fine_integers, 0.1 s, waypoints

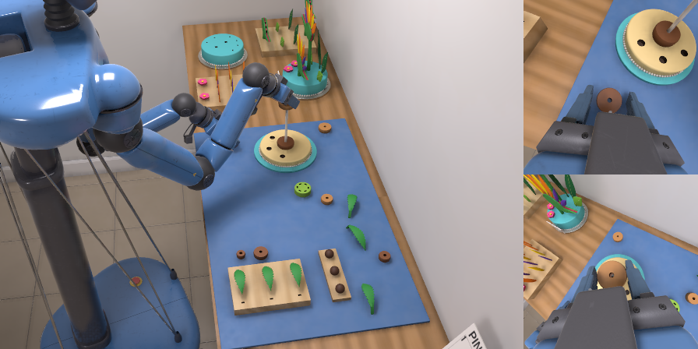R 642 22 1040, 61 29 -74, 43 -90 0, 52. L 493 132 862, 67 -6 -74, -8 -100 0, 62. Base. Camera -82 -1389 2193, 30 67 -68, 91 -41 0
64204,2207,104005,-27209,-6183,-10489,5212,49255,13167,86165,29024,-1147,11101,6200,0,0,0

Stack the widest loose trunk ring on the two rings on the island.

64204,2207,102505,-27260,-5967,-10554,4899,49255,13167,84765,29040,-1056,11076,5800,35,13,6
